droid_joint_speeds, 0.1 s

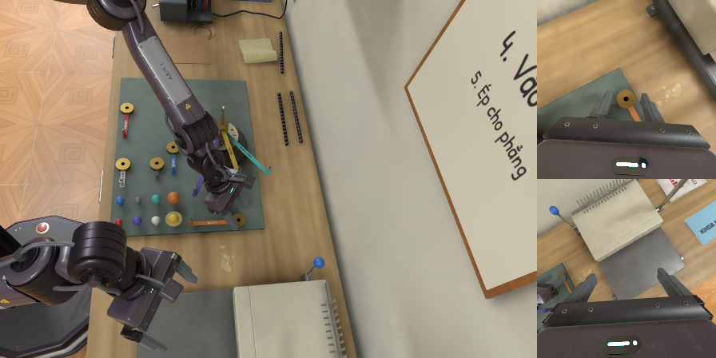R joints 20 6 -21 100 -4 -91 31, 596 -125 281, 48 -5 -88, -10 -99 0, 110. L joints 67 26 -113 56 -22 -11 -72, 650 186 55, 49 -11 -87, -23 -97 0, 52. Torso joints 901. Base. Camera 672 -252 984, 3 52 -85, 96 22 16

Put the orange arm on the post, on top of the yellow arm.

[0.00, 0.00, 0.00, 0.01, 0.00, 0.00, 0.00, 0.00, -0.18, -0.18, -0.02, -0.38, 0.14, 0.14, -0.06, 0.52, 0.000, 0.000, 0.000, 0.00]
